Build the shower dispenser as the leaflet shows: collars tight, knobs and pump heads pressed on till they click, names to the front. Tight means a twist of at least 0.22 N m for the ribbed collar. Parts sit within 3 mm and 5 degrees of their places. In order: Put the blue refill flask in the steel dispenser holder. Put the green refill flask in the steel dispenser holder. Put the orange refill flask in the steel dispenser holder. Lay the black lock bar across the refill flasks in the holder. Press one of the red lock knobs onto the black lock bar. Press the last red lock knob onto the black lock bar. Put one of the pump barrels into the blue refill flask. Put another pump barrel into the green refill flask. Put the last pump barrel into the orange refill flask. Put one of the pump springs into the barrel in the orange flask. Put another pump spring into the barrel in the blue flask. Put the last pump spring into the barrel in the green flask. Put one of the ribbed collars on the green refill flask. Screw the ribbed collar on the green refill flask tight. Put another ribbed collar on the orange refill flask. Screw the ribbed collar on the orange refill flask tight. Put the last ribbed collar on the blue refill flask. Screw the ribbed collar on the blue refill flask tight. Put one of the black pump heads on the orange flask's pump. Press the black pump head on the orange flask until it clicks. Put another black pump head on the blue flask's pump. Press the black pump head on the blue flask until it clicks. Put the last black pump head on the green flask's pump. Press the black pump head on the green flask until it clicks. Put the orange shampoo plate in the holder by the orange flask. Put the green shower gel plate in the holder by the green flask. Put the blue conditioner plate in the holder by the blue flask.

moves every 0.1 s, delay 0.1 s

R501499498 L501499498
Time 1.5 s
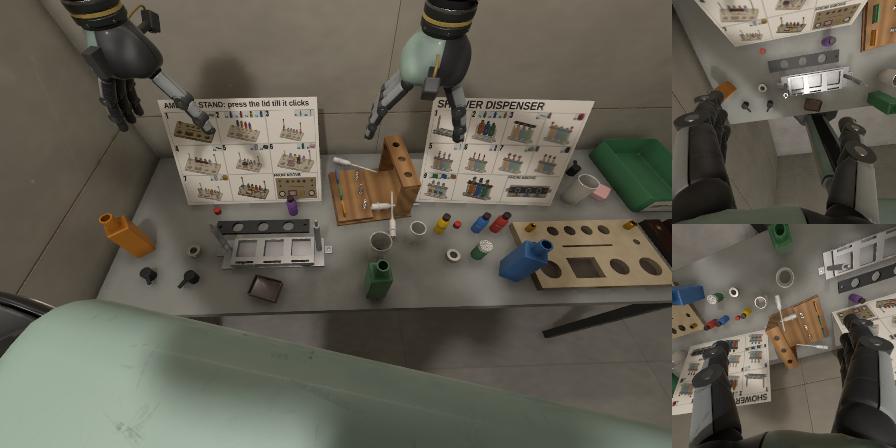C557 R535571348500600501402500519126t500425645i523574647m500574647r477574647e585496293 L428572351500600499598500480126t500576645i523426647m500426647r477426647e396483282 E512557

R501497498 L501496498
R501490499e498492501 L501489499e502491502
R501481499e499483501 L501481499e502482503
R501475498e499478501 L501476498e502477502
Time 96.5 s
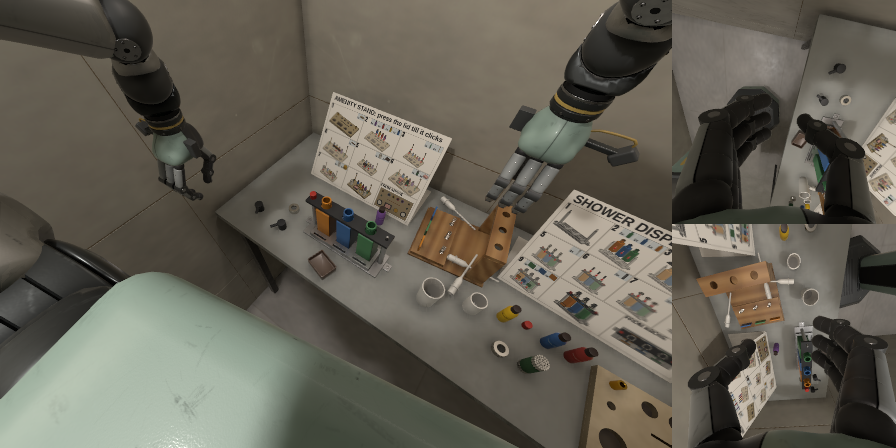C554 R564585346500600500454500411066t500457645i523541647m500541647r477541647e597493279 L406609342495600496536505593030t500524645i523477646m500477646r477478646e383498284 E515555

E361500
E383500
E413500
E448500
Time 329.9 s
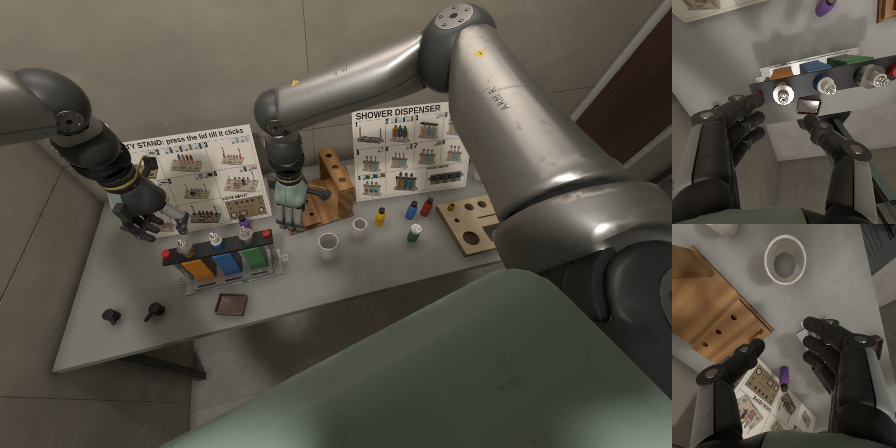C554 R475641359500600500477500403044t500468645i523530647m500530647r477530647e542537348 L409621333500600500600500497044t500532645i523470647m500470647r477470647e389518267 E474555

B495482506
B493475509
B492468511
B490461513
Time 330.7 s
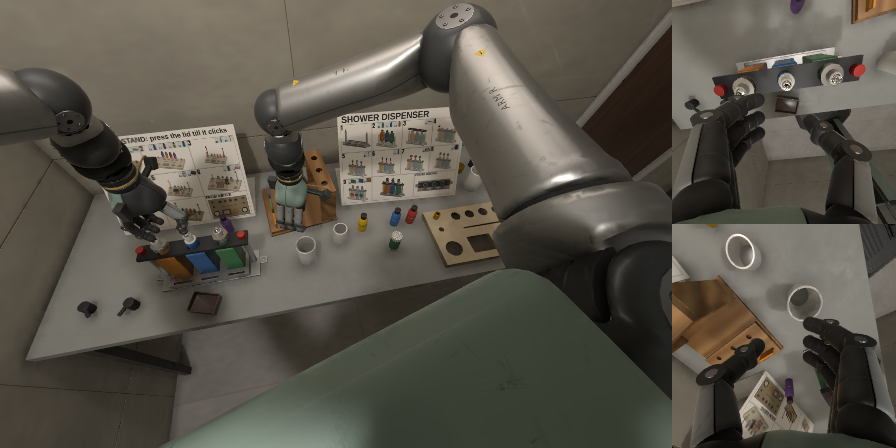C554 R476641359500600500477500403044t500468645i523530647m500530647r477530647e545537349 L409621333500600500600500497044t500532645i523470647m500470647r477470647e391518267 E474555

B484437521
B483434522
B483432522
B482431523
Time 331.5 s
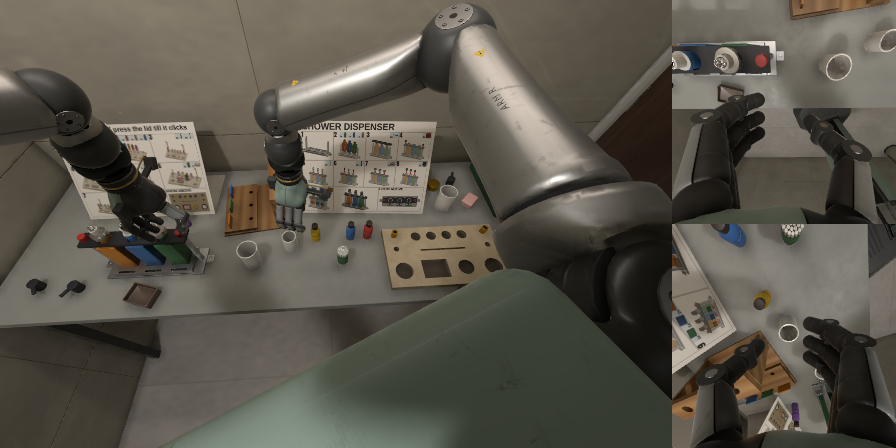C554 R475641359500600500477500403044t500468645i523530647m500530647r477530647e544537349 L409621333500600500600500497044t500532645i523470647m500470647r477470647e391518267 E474555

B484437521
B485442520
B486446518
B487451516
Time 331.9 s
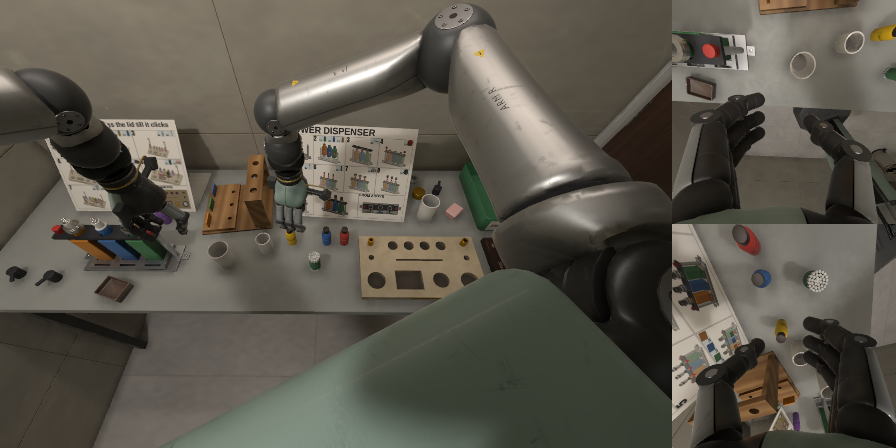C555 R475641359499600500477500403044t500468645i523530647m500530647r477530647e543537349 L409621333500600500600500497044t500532645i523470647m500470647r477470647e390518267 E474555

B488455515
B490462513
B492469511
B494476508
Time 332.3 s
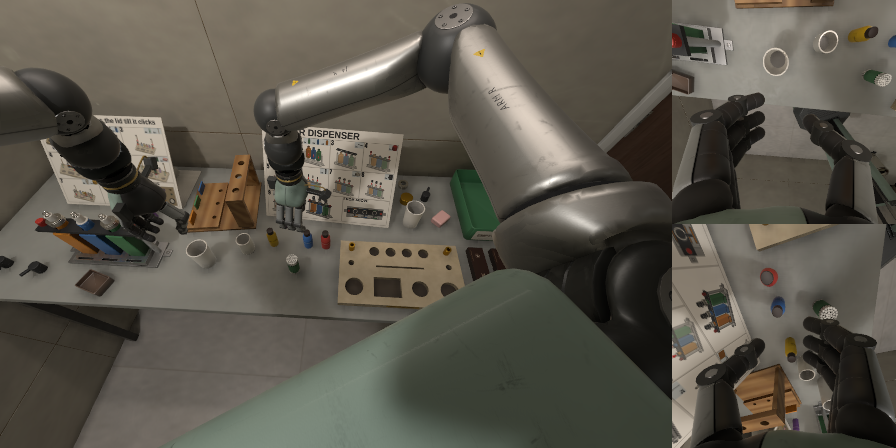C555 R475641359499600500477500403044t500468645i523530647m500530647r477530647e542537348 L409621333500600500600500497044t500532645i523470647m500470647r477470647e388518267 E474555

B496483506
B497491503
hold
hold
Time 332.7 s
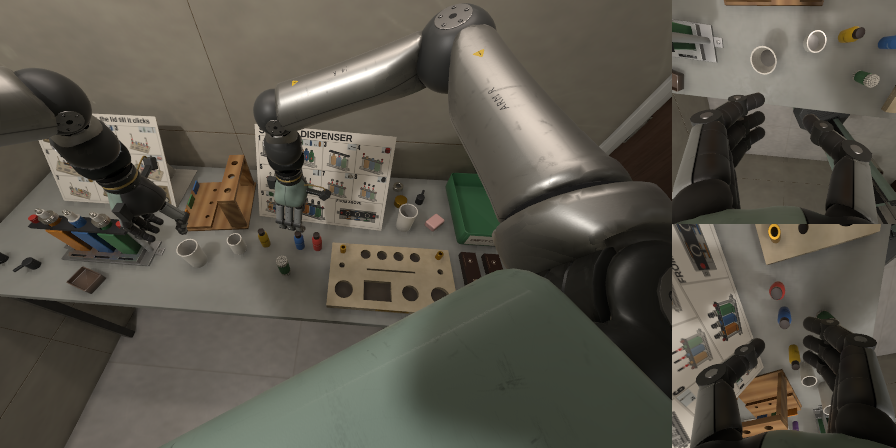C555 R475641359499600500477500403044t500468645i523530647m500530647r477530647e541537348 L408621333500600500600500497044t500532645i523470647m500470647r477470647e387518266 E474555

hold
hold
hold
hold
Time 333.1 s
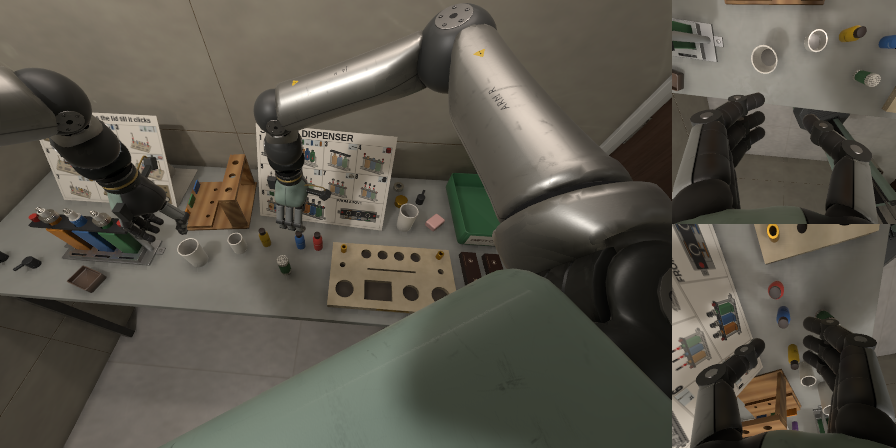C554 R475641359500600500477500403044t500468645i523530647m500530647r477530647e542537348 L409621333500600500600500497044t500532645i523470647m500470647r477470647e388518267 E474555

hold
hold
hold
R513499500501504500500t500497500i500503500m500503500r500503500
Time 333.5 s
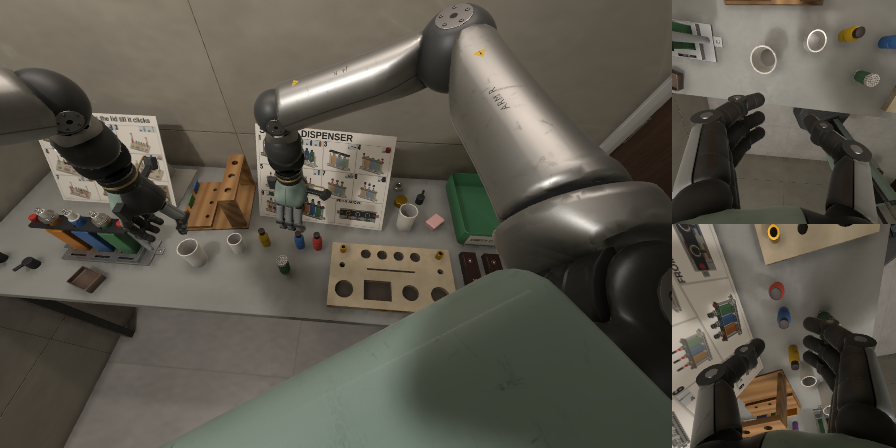C554 R475641359500600500477500403044t500468645i523530647m500530647r477530647e542537348 L409621333500600500600500497044t500532645i523470647m500470647r477470647e388518267 E474555

R527499502501508501500
R540498503501512502500
R549497503501515502500
R553498504502516502500
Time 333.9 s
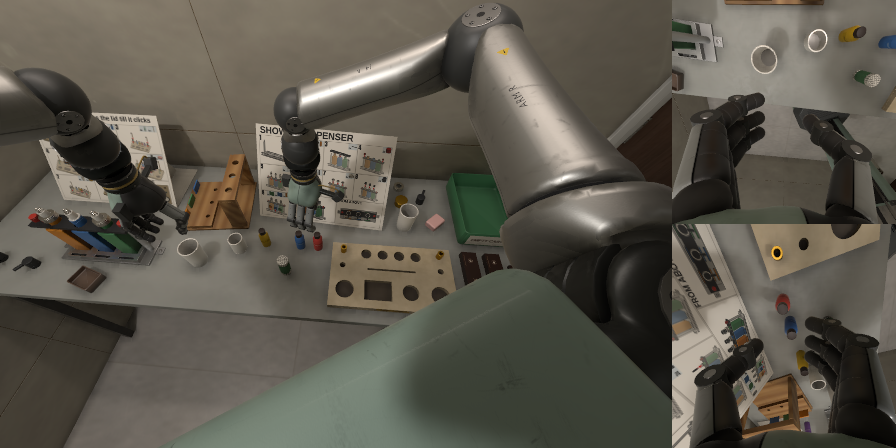C555 R488641360498600502463501407049t500466645i523533647m500533647r477533647e559537349 L409621333500600500600500497044t500532645i523470647m500470647r477470647e388518267 E474555

R553498504502516502500e554499492
R554498504501517502500e555499488
R554498504501517502500
R554498504501516502500
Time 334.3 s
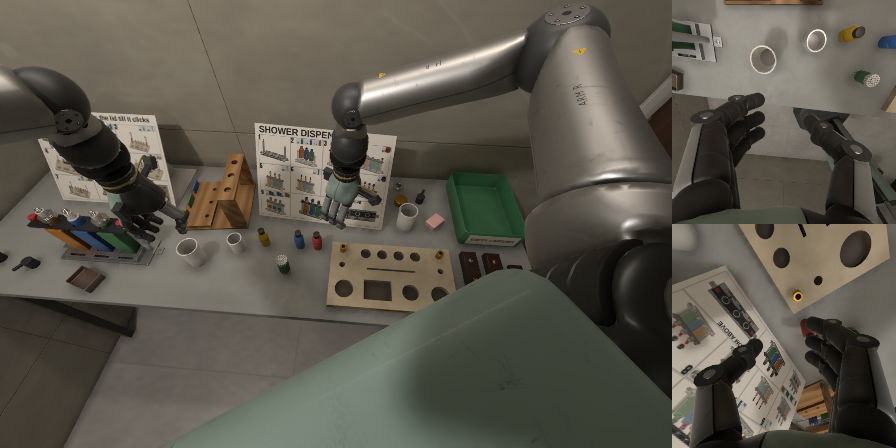C555 R512640363495600505441501419050t500466645i523533647m500533647r477533647e584538343 L409620333500600500600500497044t500532645i523470647m500470647r477470647e388518267 E474555

R553498505501516503500
R553498507501517503500
R552499510501516503500e542506473
R549501516501516502500
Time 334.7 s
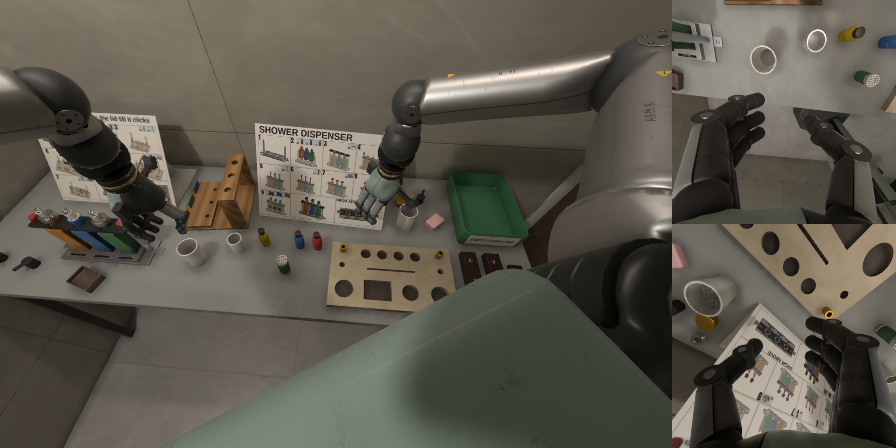C554 R535639366492599508423499436050t500466645i523533647m500533647r477533647e606541332 L409621333500600500600500497044t500532645i523470647m500470647r477470647e388518267 E474555

R545503523501515502500
R541506531501514502500
R537507537501513503500
R532508540501512502500
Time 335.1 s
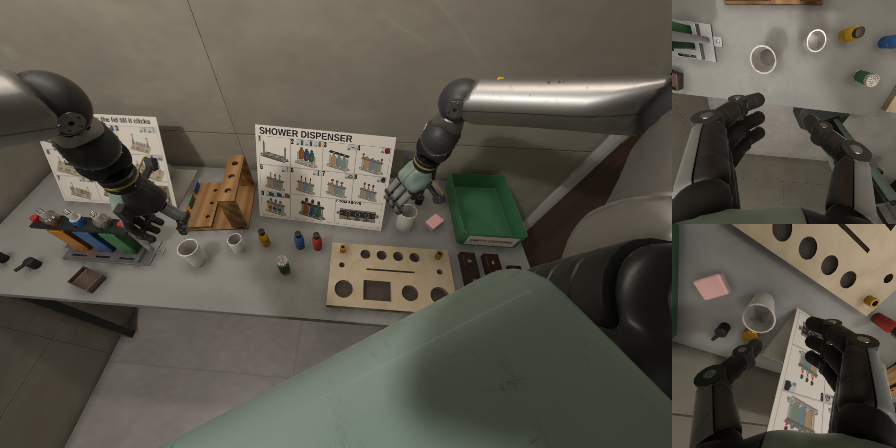C554 R554642379490599511411496455050t500466645i523533647m500533647r477533647e614545325 L409621333500600500600500497044t500532645i523470647m500470647r477470647e387519267 E474555

R528510542500510502500
R520515544501507501500e477500519
R512520545501505501500
R503523545
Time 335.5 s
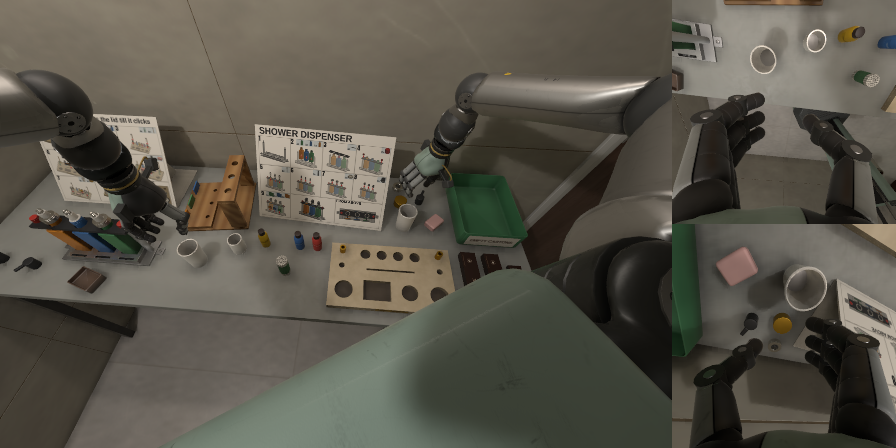C554 R565649398489599512406493467050t500466645i523533647m500533647r477533647e606546332 L408621333500600500600500497044t500532645i523470647m500470647r477470647e387519267 E474555

R498527543
R492530538501500499500
R489531531
R489525520
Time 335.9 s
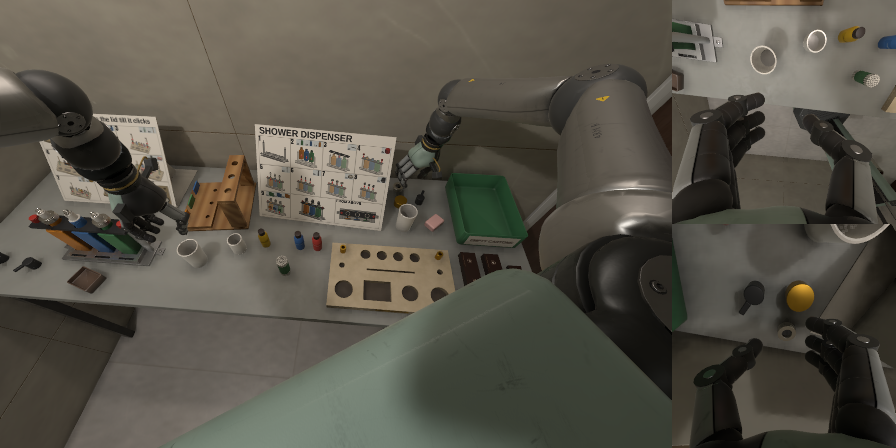C555 R564661416488599512405493469050t500466645i523533647m500533647r477533647e586555343 L409621333500600500600500497044t500532645i523470647m500470647r477470647e387518267 E474555

R491516511
R495508505
R498503501
hold
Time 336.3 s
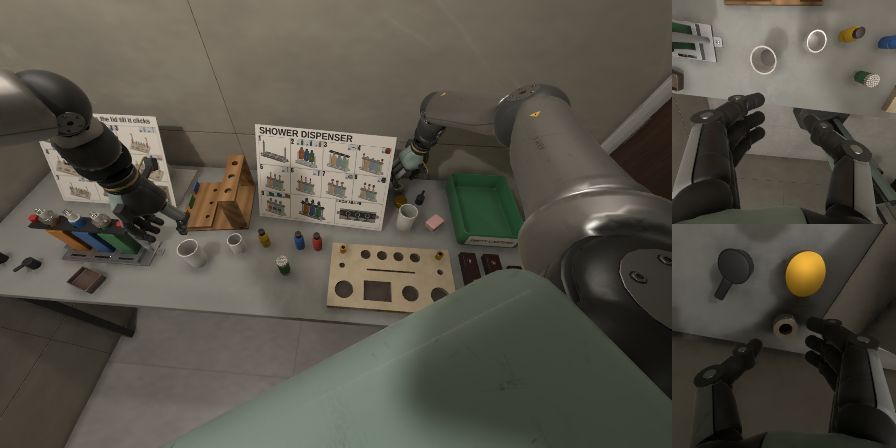C555 R561668422489599513405493469050t500466645i523533647m500533647r477533647e578561345 L409621332500600500600500497044t500532645i523470647m500470647r477470647e388518267 E474555

hold
hold
hold
R499498498
R498498497
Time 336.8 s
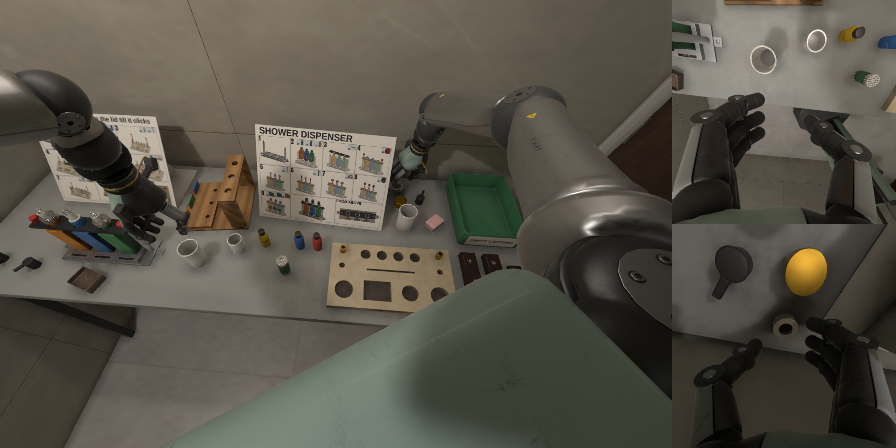C555 R561669422489599513405493469050t500466645i523533647m500533647r477533647e578561345 L409621333500600500600500497044t500532645i523470647m500470647r477470647e388518267 E474555

R498498497
hold
hold
R498509498
R496519498
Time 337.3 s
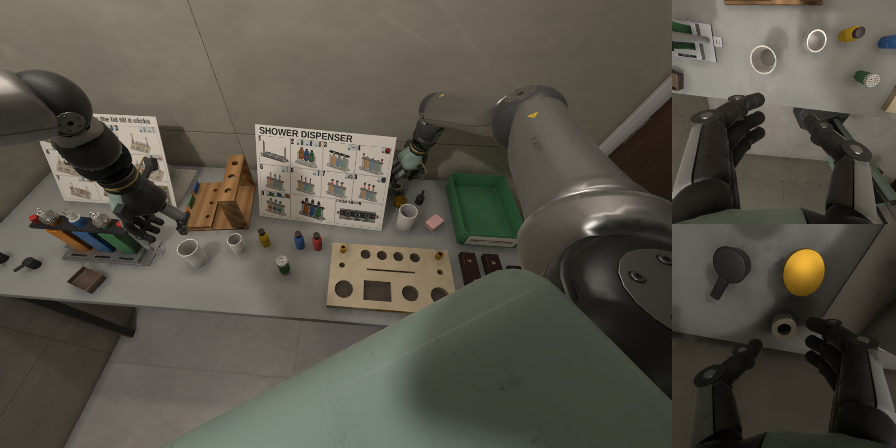C555 R560669422489598513405493469050t500466645i523533647m500533647r477533647e577562345 L409621333500600500600500497044t500532645i523470647m500470647r477470647e388518267 E474555

R496521498
R497517500
R499510499
hold
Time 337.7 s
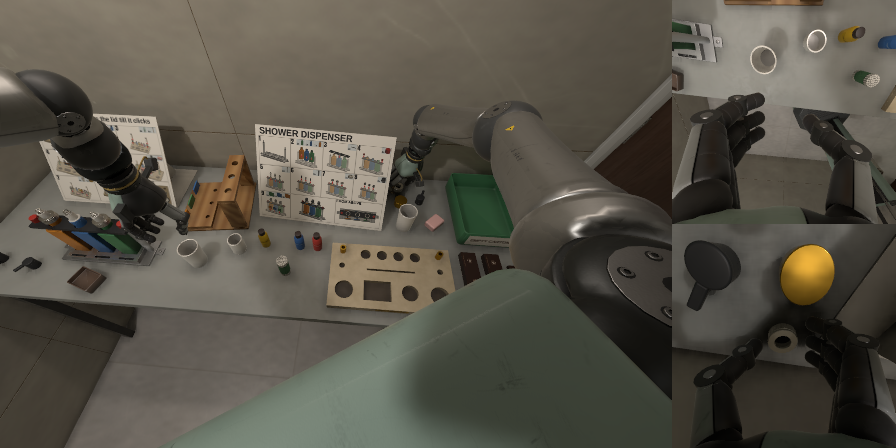C555 R559678422489599512405493469050t500466645i523533647m500533647r477533647e571569345 L409621333500600500600500497044t500532645i523470647m500470647r477470647e388518267 E474555

hold
hold
Rt500502500i500498500m500498500r500498500
Rt500505500i500495500m500495500r500495500
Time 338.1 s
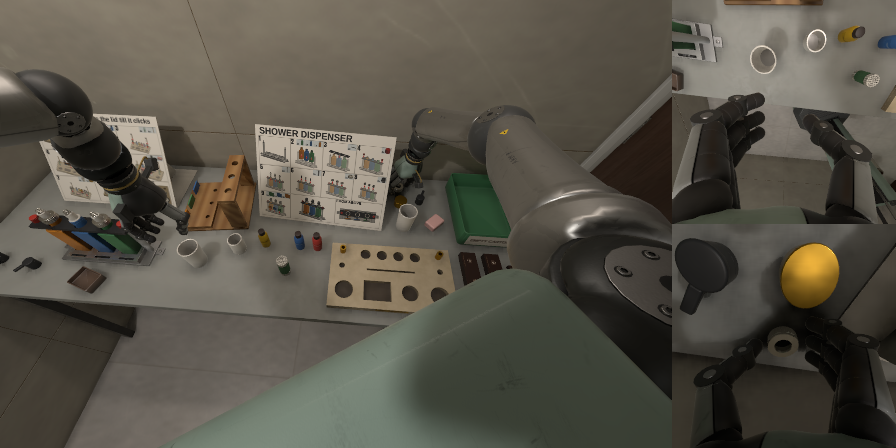C555 R559678422489599513405493469049t500466645i523533647m500533647r477533647e571569345 L409621333500600500600500497044t500532645i523470647m500470647r477470647e388518267 E474555

R499498498i500495500m500495500r500495500
Rt500505500i500494500m500495500r500495500
Rt500505500i500494500m500495500r500495500
Rt500505500i500494500m500495500r500495500
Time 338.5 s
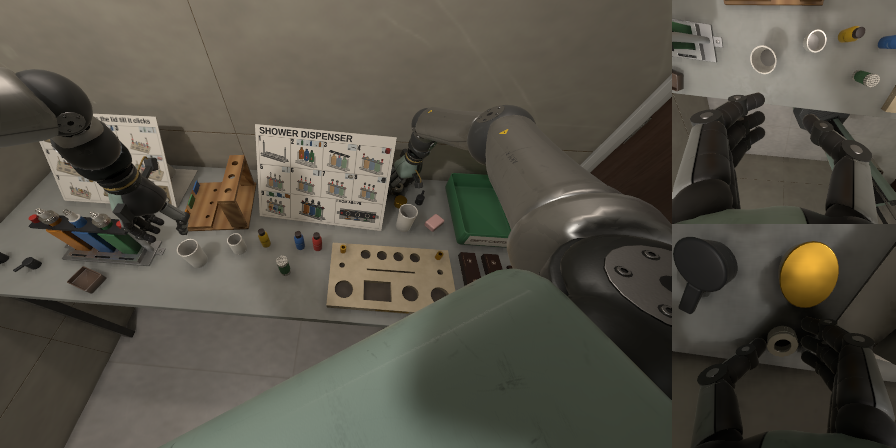C555 R559678422489599513405493469039t500470645i523527647m500527647r477527647e572569345 L409621333500600500600500497044t500532645i523470647m500470647r477470647e388518267 E474555

Rt500505500i500494500m500495500r500495500
Rt500502500i500494500m500498500r500495500
Rt500499500i500494500m500500499r500495500
Ri500494500r500495500
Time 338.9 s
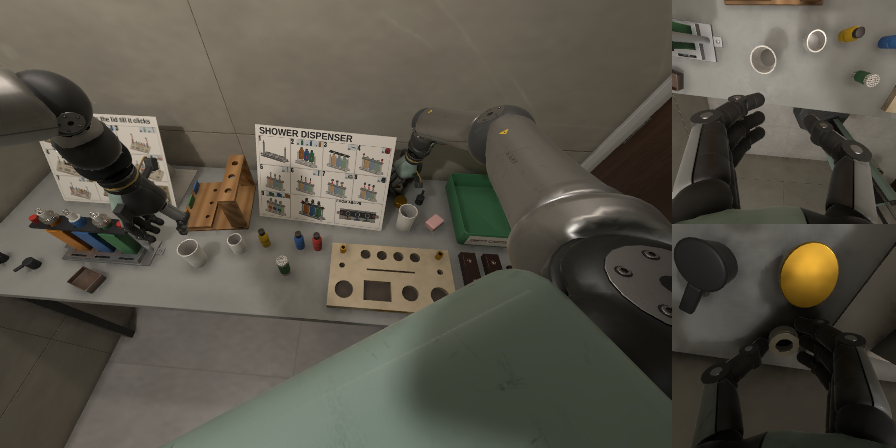C555 R559678422489599513405493469034t500473645i523519647m500525647r477521647e572569345 L409621333500600500600500497044t500532645i523470647m500470647r477470647e388518267 E474555

Ri500494500r500495500
Ri500494500r500495500
Ri500494500m500500501r500495500
Ri500494500r500495500
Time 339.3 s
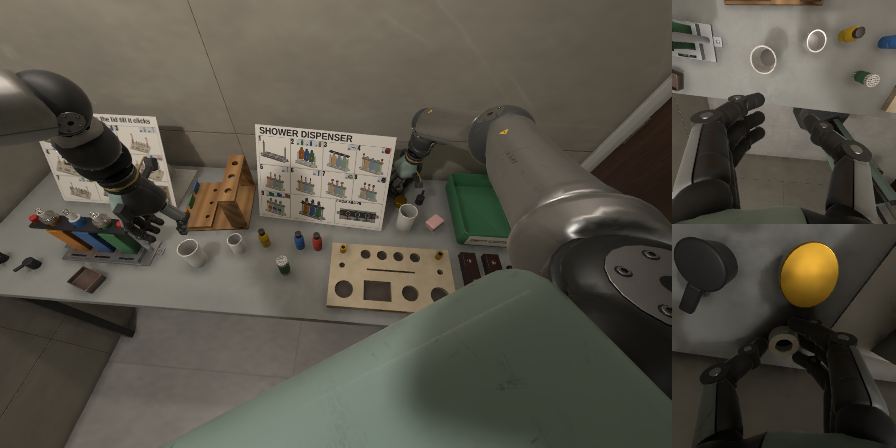C555 R559678422489599513405493469036t500472645i523512647m500525646r477515647e572569345 L409621333500600500600500497044t500532645i523470647m500470647r477470647e388518267 E474555

Ri500494500r500495500
Ri500494500r500494500
Rt500503499i500498499m500498499r500498499
Rt500508498i500498498m500495499r500498498
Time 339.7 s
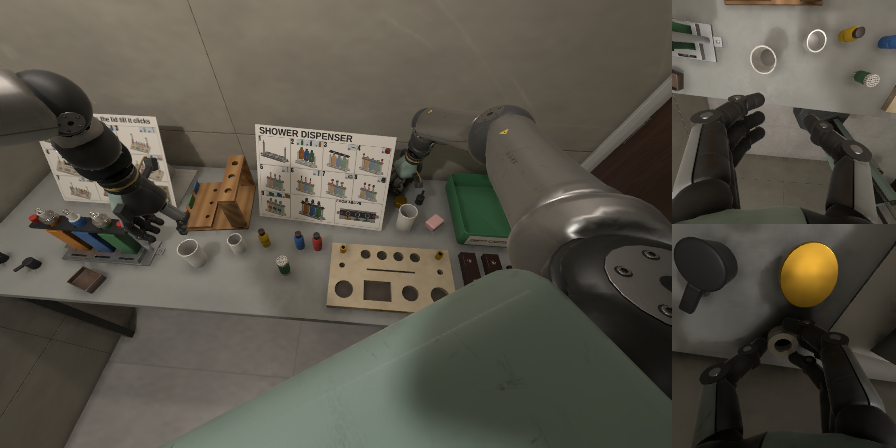C555 R559678422489599513405493469036t500472645i523506647m500525647r477511647e572569345 L409621333500600500600500497044t500532645i523470647m500470647r477470647e388518267 E474555

Rt500513496i500497497m500493498r500496497
Ri500496498r500495498
Rm500494498
Rm500493498r500495498
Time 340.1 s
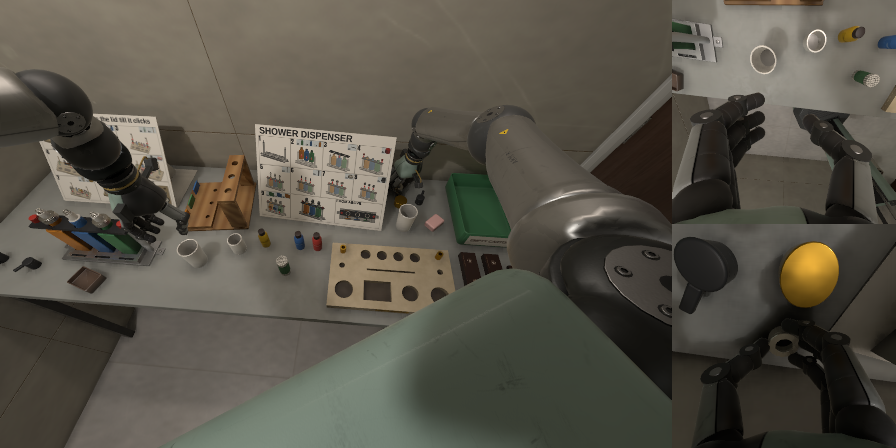C555 R559678422489599513405493469032t500475644i523506646m500524647r477511646e571569345 L409621333500600500600500497044t500532645i523470647m500470647r477470647e388518267 E474555

hold
hold
R501487497
R503476495
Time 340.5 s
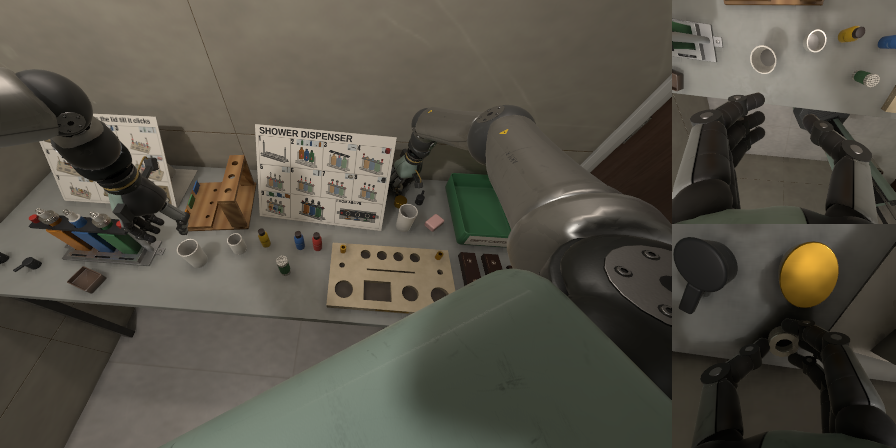C555 R559676422489599513405493469031t500475644i523506646m500524646r477511646e573567345 L409621333500600500600500497044t500532645i523470647m500470647r477470647e388518267 E474555

R505468491r500494498
R507464487r500495498
R510460479e535467491
R512460471
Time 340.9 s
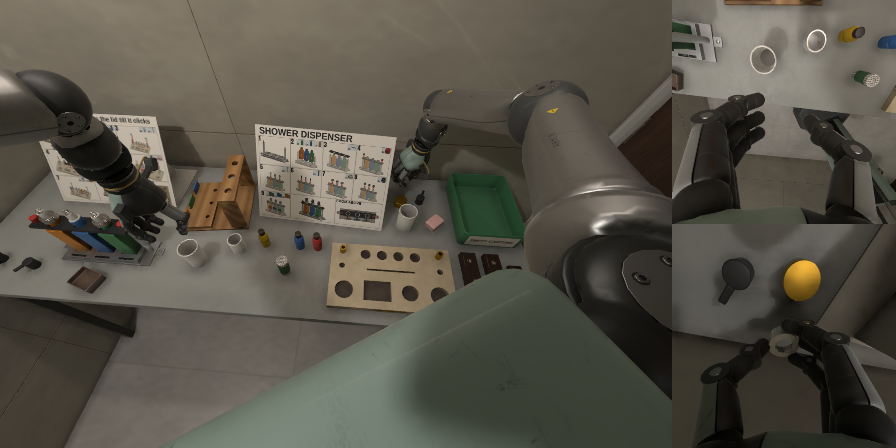C555 R562661417489598513405493469031t500475644i523506646m500524646r477511646e588554342 L409621332500600500600500497044t500532645i523470647m500470647r477470647e388518267 E474555

R509463463t500512497i500495498m500492498r500494498
R503467458t500514496i500494497m500491497r500493497
R498469455m500490497
R494470455
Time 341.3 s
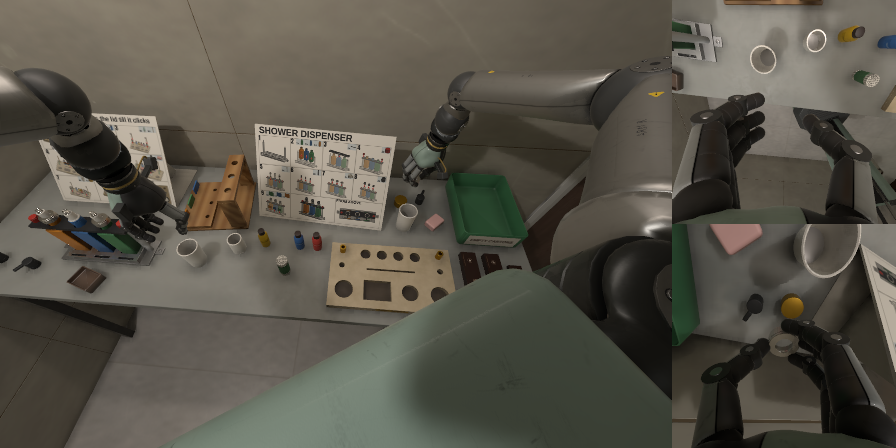C554 R565647400489598514405494469031t500475644i523506646m500524646r477510646e607545331 L409621333500600500600500497044t500532645i523470647m500470647r477470647e387518267 E474555

R487473456497500499500i500494498
R481475457496500498500
R475477458496500497500
R471477460496500497500e496490503
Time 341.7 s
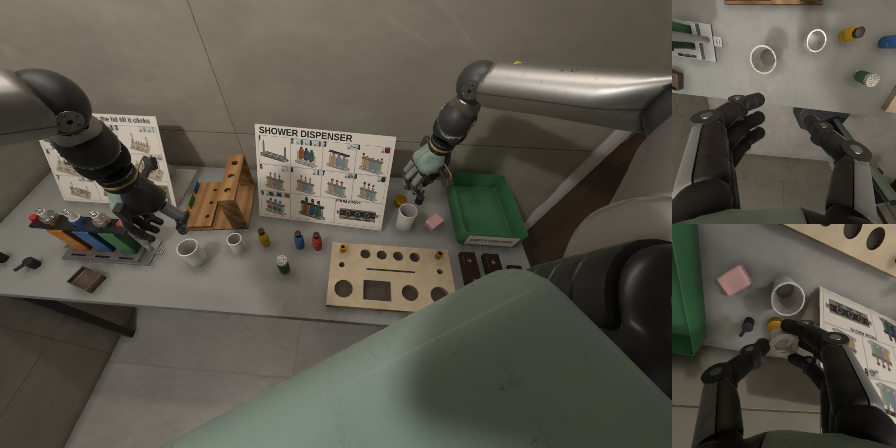C554 R557636381491599510405495469031t500475644i523506646m500524646r477510646e614543325 L408621333500600500600500497044t500532645i523470647m500470647r477470647e387518267 E474555

R469476464496500497500
R467473467496500497500
R465470474496500497500
R462467481496500497500e470470520
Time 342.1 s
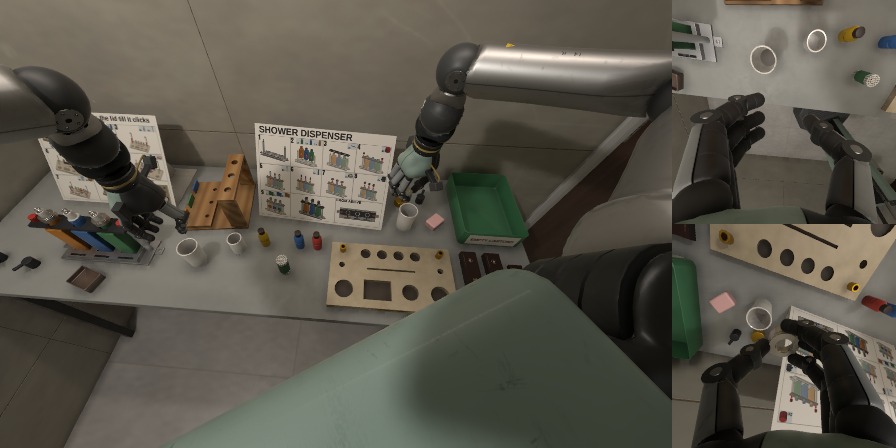C554 R544624368495600506405497469031t500475644i523506646m500524646r477510646e609537329 L409620333500600500600500497044t500532645i523470647m500470647r477470647e388518267 E474555

R461466489497500498500e463461519
R461464493497500498500t500512497i500496499m500491498r500495499e462459515
R463465494497500498500t500510497i500498499m500492498r500496499e461463512
R466467495498500498500e463466508
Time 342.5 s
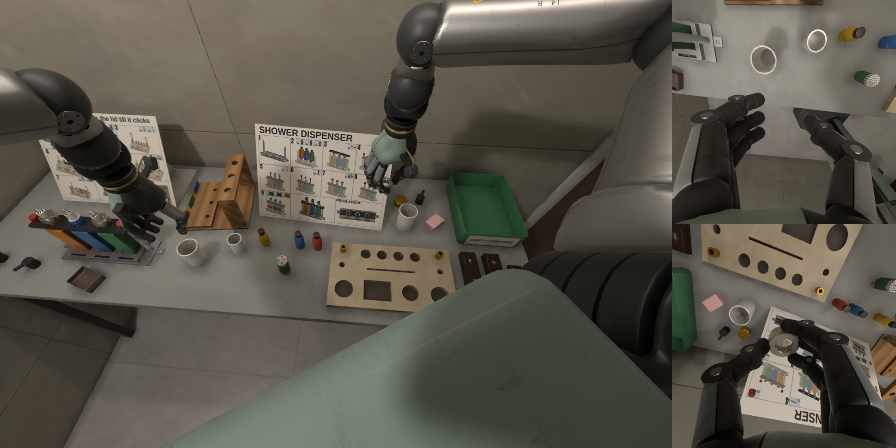C555 R527609364499600502405499469031t500475644i523506646m500524646r477511646e594521334 L409621333500600500600500497044t500532645i523470647m500470647r477470647e388518267 E474555

R473474496e469472504
R481482497499500499500i500497499e477481502
R491490498
hold
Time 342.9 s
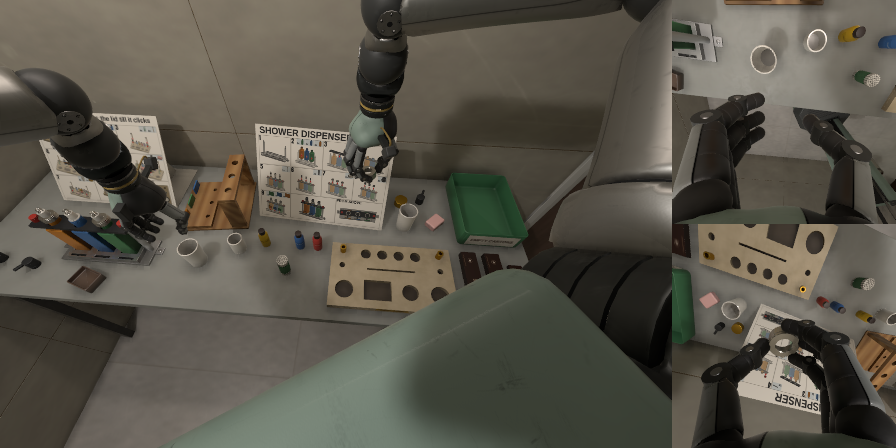C554 R519601363501600500405501469031t500475644i523506646m500524646r477511646e585512335 L409621333500600500600500497044t500532645i523470647m500470647r477470647e388518267 E474555

hold
hold
hold
hold
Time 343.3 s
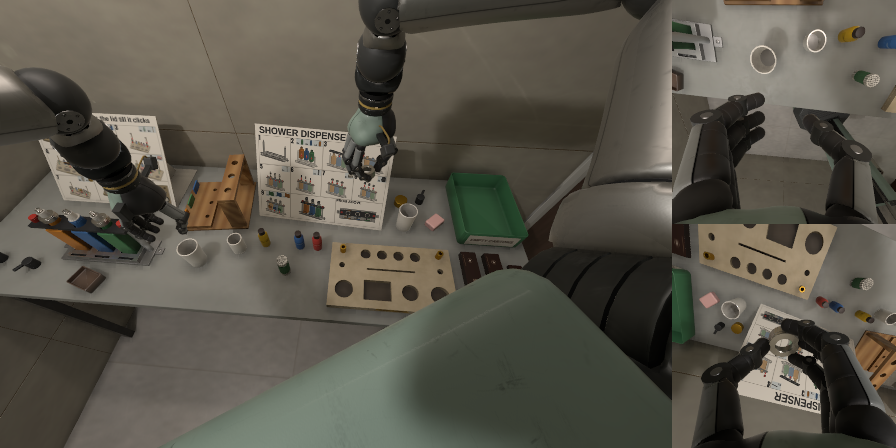C554 R519601363500600500405500469031t500475644i523506646m500524646r477511646e585512335 L409621333500600500600500497044t500532645i523470647m500470647r477470647e388518267 E474555

R499500499
hold
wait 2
B501502500
B503507499
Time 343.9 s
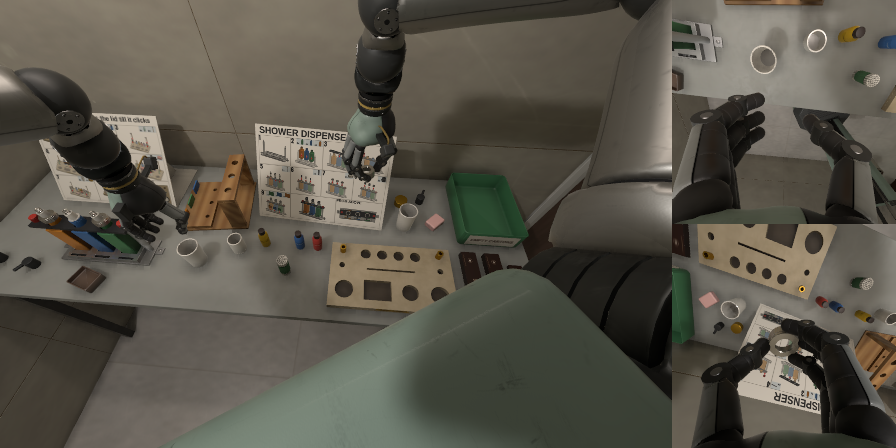C554 R519602363500600500405500469031t500475644i523506646m500524646r477511646e585512335 L409621333500600500600500497044t500532645i523470647m500470647r477470647e387518267 E474555

B507513498
B510521497
B514528497
B517534496
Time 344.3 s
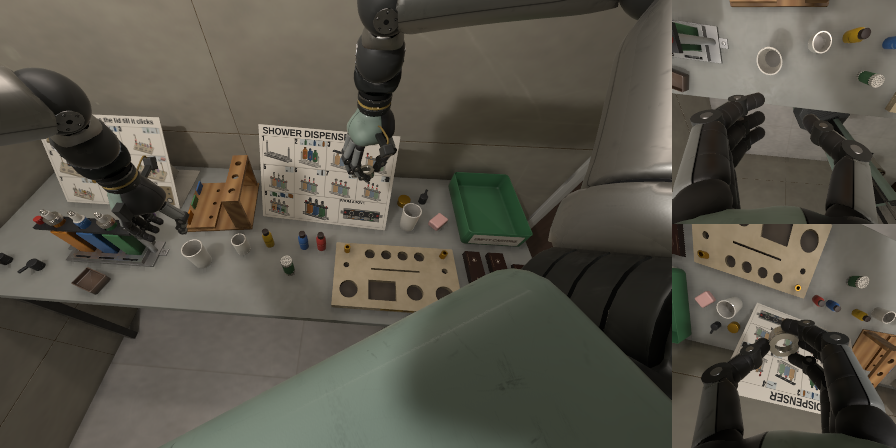C555 R518602363500600500405500469031t500475644i523506646m500524646r477511646e581512335 L408621333500600500600500497044t500532645i523470647m500470647r477470647e384518267 E474555

B520540496
B522546495
B525550494
B527554493
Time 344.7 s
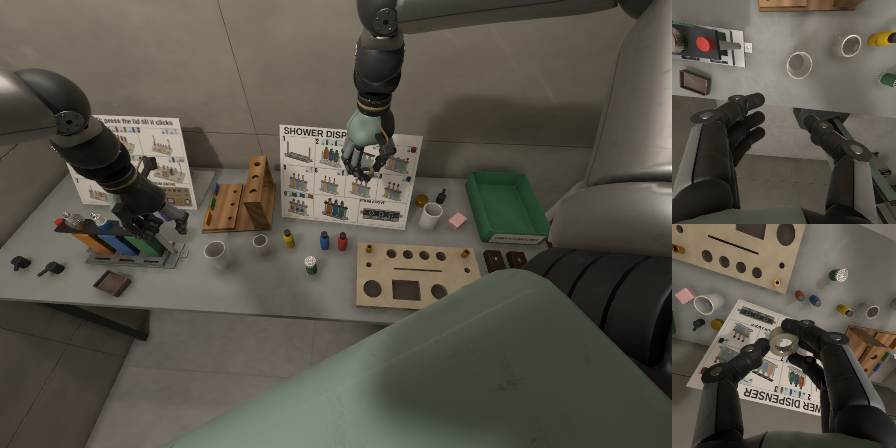C554 R518602363500600500405500469031t500475644i523506646m500524646r477511646e581512335 L408621333500600500600500497044t500532645i523470647m500470647r477470647e384518267 E474555

R500499499 B529558493
B530560493
B531562493
B531564493
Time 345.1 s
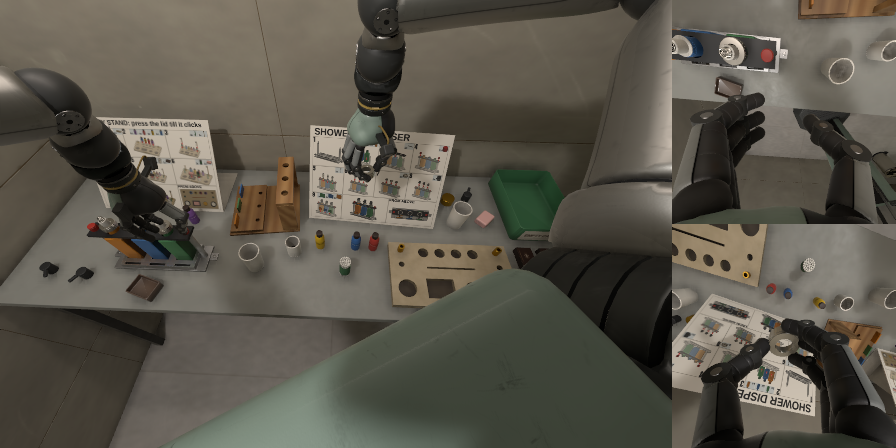C554 R519602363500600500405500469031t500475644i523506646m500524646r477511646e581512335 L409621333500600500600500497044t500532645i523470647m500470647r477470647e384518267 E474555

B531564493
B531562492
B531561492
B530559493
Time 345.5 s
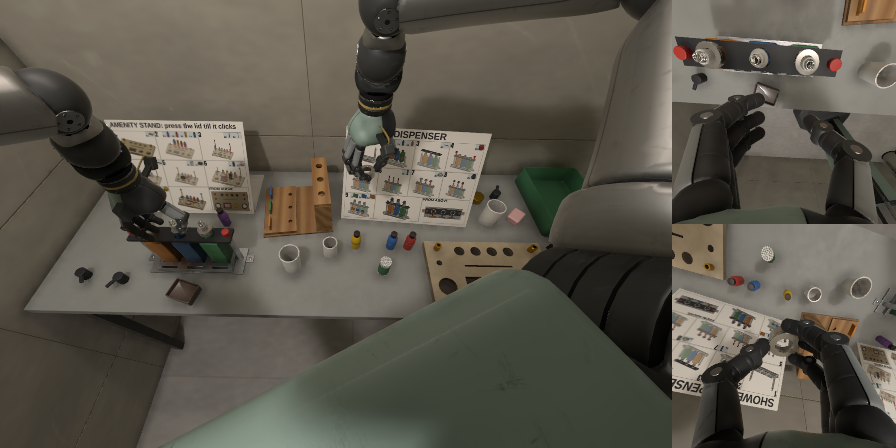C554 R519601363500600500405500469031t500475644i523506646m500524646r477511646e582512335 L409621333500600500600500497044t500532645i523470647m500470647r477470647e384518268 E474555

B527555494
B525551494
B523547494
B521542495
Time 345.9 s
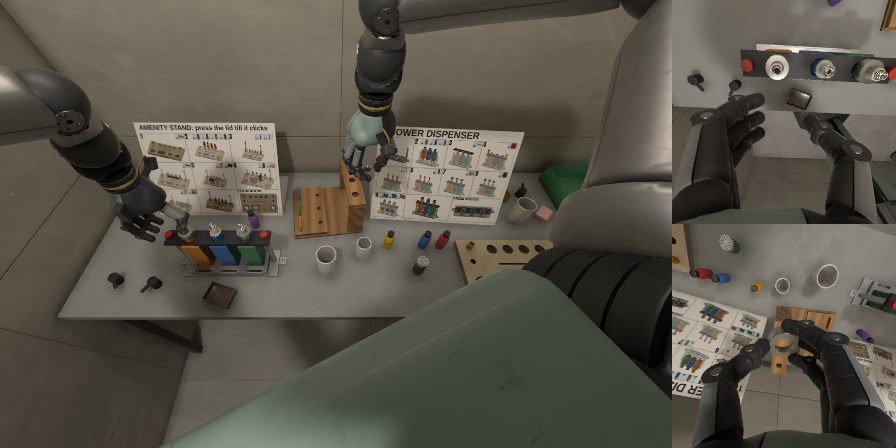C554 R519601363501600500405501469031t500475644i523506646m500524646r477511646e583512335 L409621333500600500600500497044t500532645i523470647m500470647r477470647e386518267 E474555

B518537496
B515530497
B511523497
B508516498
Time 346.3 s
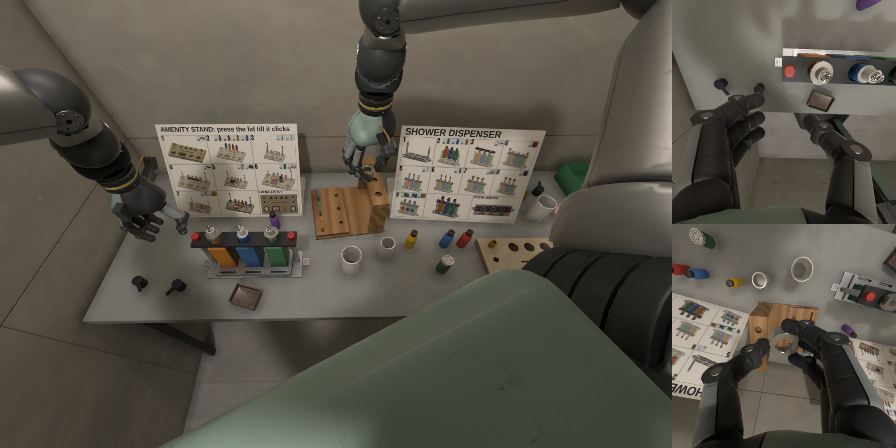C554 R519601363501600500405501469031t500475644i523506646m500524646r477511646e585512335 L409621333500600500600500497044t500532645i523470647m500470647r477470647e388518267 E474555

B504508499
hold
hold
hold
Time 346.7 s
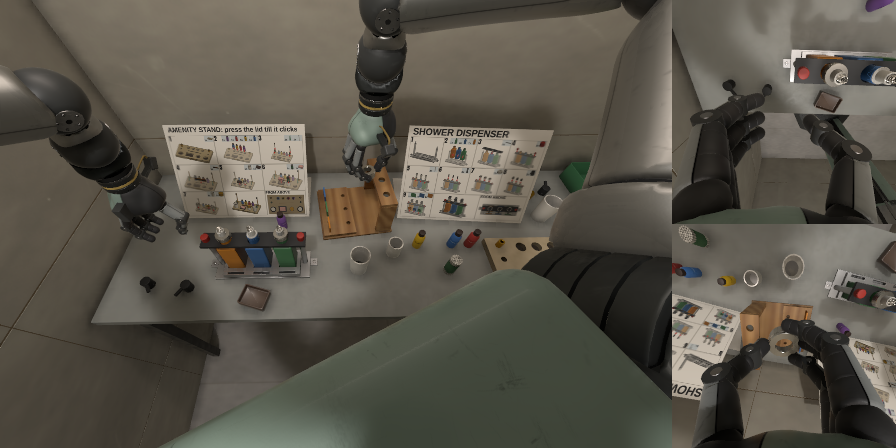C554 R519601363500600500405501469031t500475644i523506646m500524646r477511646e586512335 L409621333500600500600500497044t500532645i523470647m500470647r477470647e388518267 E474555

hold
hold
hold
hold
